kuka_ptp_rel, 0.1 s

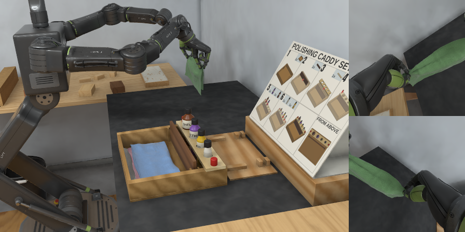R joints 85 15 -66 63 52 -78 44, 669 -68 172, -1 6 -100, 100 1 -1, 0, tips 16 47 123, 16 61 125, 6 45 63, -10 43 56, -22 42 51. L joints 104 27 -104 70 -102 60 -128, 665 140 172, 0 -5 -100, -100 -2 0, 0, tips 16 -46 121, 16 -62 123, 7 -45 63, -10 -43 56, -22 -42 51. Torso joints 370. Base. Camera 222 -1564 591, 19 90 -39, 97 -23 -5

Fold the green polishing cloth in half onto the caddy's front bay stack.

R: PTP_REL {A1 -0.15, A2 1.54, A3 0.36, A4 2.90, A5 0.14, A6 -1.24, A7 0.86}
L: PTP_REL {A1 0.72, A2 0.32, A3 0.03, A4 1.88, A5 -0.28, A6 0.79, A7 1.47}
